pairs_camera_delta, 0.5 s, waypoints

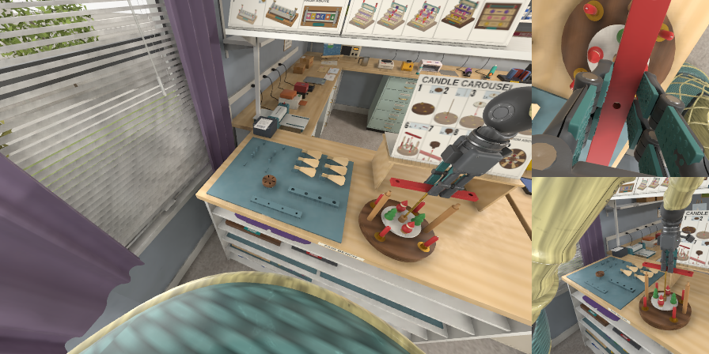R 498 28 537, 0 70 72, -26 69 -67, 25. Camera 660, 0 -69 -72

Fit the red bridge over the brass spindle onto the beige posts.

position x=+0 y=+9 z=+9 grip=-14
